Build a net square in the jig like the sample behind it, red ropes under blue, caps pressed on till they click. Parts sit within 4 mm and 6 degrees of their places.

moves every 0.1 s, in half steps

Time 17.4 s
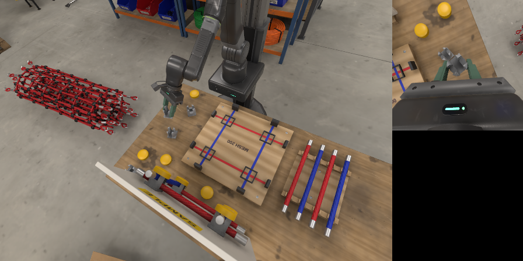C559 R449675382465588469433500574043e519565451

R584500496500462500500
R584500496500462500500
R584498496500462498500
R584498496500462498500
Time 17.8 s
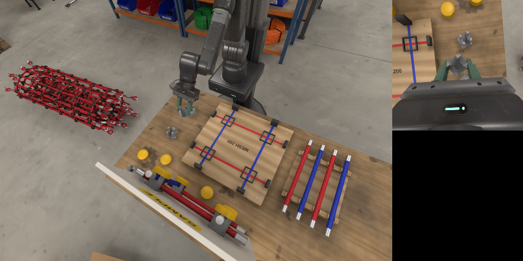C559 R467675381475588460415500552043e526562458

R584500496500462500500
R584500496500462500500
R584500496502462498500
R584498496502462498500
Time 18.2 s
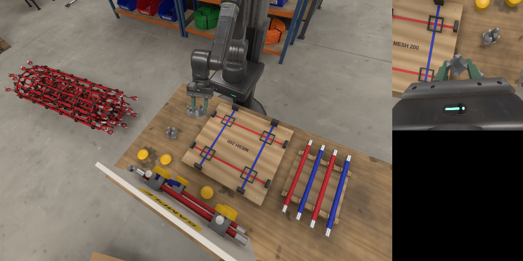C559 R486675380488588455403499525043e531561464

R584500496500462498500
R584500498500462498500
R582502498500462500500
R580510498500462500500
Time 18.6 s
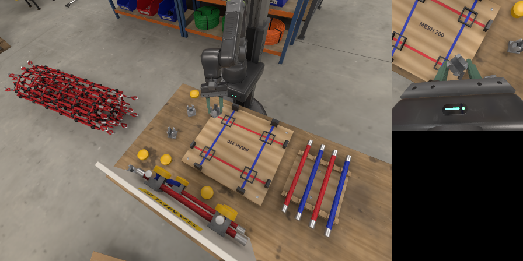C559 R505676379501588453400499496043e534561468

R574524497500462498500
R556542497500464498500
R536556500500468498500
R516552502500474500500
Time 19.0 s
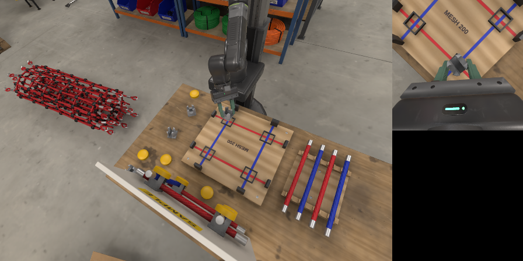C559 R518684379514588455405500470043e533561461

R504540501500480500500
R502524502502488500500
R500512502502494500500
R500504502
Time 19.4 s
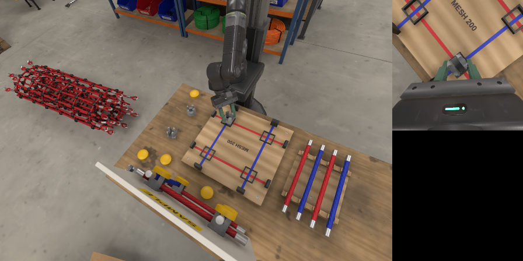C559 R518690379519589458408500460043e531563454

hold
hold
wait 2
R498500500
hold
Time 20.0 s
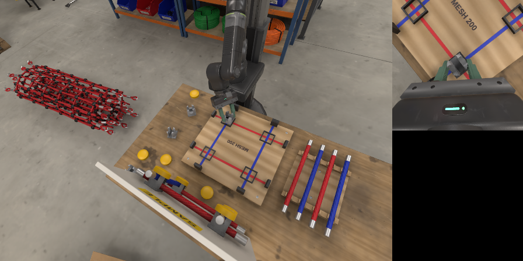C559 R518691379519589458408500460043e531563454

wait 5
R498500502
R498502502
R498506502
R500510502
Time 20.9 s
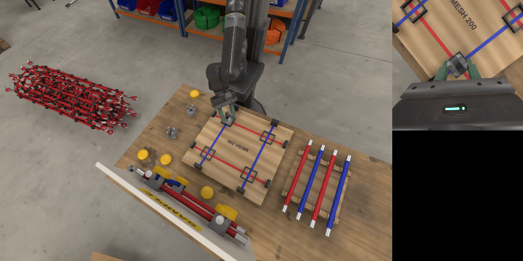C559 R518691379519589458408500460043e531563453

R500510502
R500508502500498500517
hold
hold
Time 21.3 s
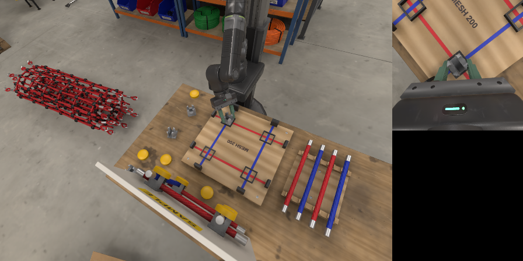C559 R518693379519589458409500459044e530563451

hold
hold
hold
R499486504
R497470508500502502500
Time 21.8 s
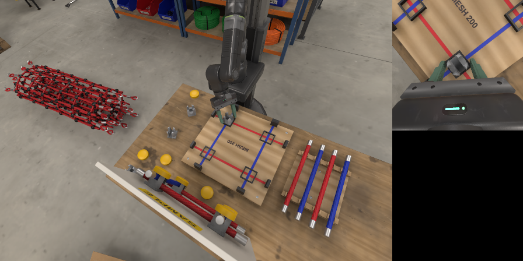C559 R518692380519589458409500459060e530563452

R496450513
R490438515
R478438521
R465448525500502500508
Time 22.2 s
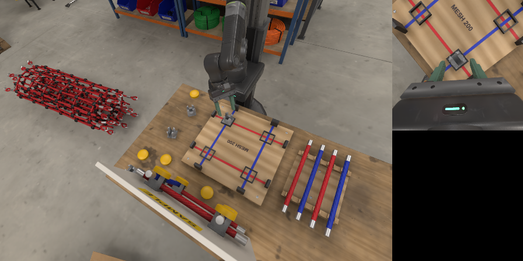C559 R515680383518589458408499460060e533561466

R443466529500508498500
R428484533500512498500
R416498537500514500500
R410504539500514502500
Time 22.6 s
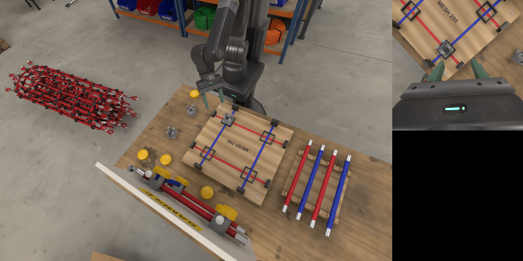C559 R500675390515588456406500467068e533561471

R408512540500514500500
R410522537500516500500
R416530535500514502500
R427532531500512502500
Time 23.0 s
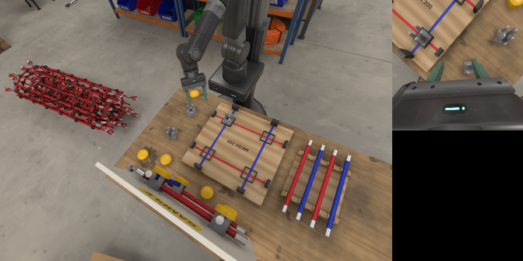C559 R480680399511588454403500478068e527561466

R444528523500510500500
R462522517500508500500
R479514511
R491506505500502502500
